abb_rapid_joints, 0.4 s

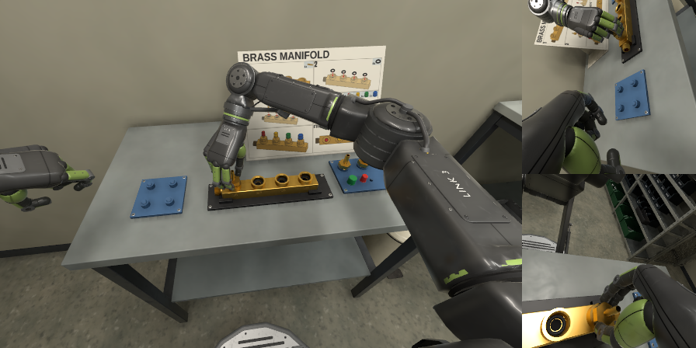R joints 88 10 -85 63 123 -93 -89, 457 18 948, 0 -1 -100, -81 59 0, 25, tips 15 26 124, 24 66 126, 7 66 125, -10 40 63, -21 39 57. L joints 48 95 -34 128 100 -57 -31, 389 328 1021, 32 19 -93, -50 86 0, 22, tips 17 -21 106, 17 -73 107, 6 -43 74, -10 -40 66, -21 -39 60. Torso joints 379. Base. Head -7 47. Camera 101 -6 1347, 67 -8 -74, -12 -99 0
T_ROB_R: MoveAbsJ [88.3,9.7,-85.3,62.6,123.4,-93.4,-88.8], vmax, fine, tool0;
T_ROB_R: g_MoveTo 25.3;
T_ROB_R: Set_thumb [14.6,25.9,124.0];
T_ROB_R: Set_index [23.9,66.1,125.8];
T_ROB_R: Set_middle [6.7,66.4,125.5];
T_ROB_R: Set_ring [-10.1,39.9,63.2];
T_ROB_R: Set_little [-20.8,39.0,56.6];
T_ROB_L: MoveAbsJ [48.0,95.5,-34.2,128.2,99.6,-56.6,-31.4], vmax, fine, tool0;
T_ROB_L: g_MoveTo 21.7;
T_ROB_L: Set_thumb [16.8,-21.2,106.2];
T_ROB_L: Set_index [16.6,-72.6,107.4];
T_ROB_L: Set_middle [6.4,-43.2,74.4];
T_ROB_L: Set_ring [-9.7,-40.1,66.0];
T_ROB_L: Set_little [-21.0,-39.4,59.8];
Set_torso [378.9];
Set_base [0.0,0.0,0.0];
Set_head [-7.0,47.3];

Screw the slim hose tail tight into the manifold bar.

T_ROB_R: MoveAbsJ [90.5,23.7,-89.2,85.1,116.9,-64.7,-48.0], vmax, fine, tool0;
T_ROB_R: g_MoveTo 10.8;
T_ROB_R: Set_thumb [16.1,38.3,121.3];
T_ROB_R: Set_index [22.2,56.6,123.5];
T_ROB_R: Set_middle [6.4,58.6,123.2];
T_ROB_R: Set_ring [-10.0,40.9,58.2];
T_ROB_R: Set_little [-20.8,39.9,52.7];
T_ROB_L: MoveAbsJ [48.1,95.3,-34.0,128.1,99.7,-57.0,-31.3], vmax, fine, tool0;
T_ROB_L: g_MoveTo 21.9;
T_ROB_L: Set_thumb [16.7,-21.2,106.2];
T_ROB_L: Set_index [16.8,-72.8,107.3];
T_ROB_L: Set_middle [6.5,-43.3,73.7];
T_ROB_L: Set_ring [-9.8,-40.0,65.9];
T_ROB_L: Set_little [-20.8,-39.5,59.9];
Set_torso [378.0];
Set_base [-0.1,-0.2,0.0];
Set_head [-7.1,47.3];
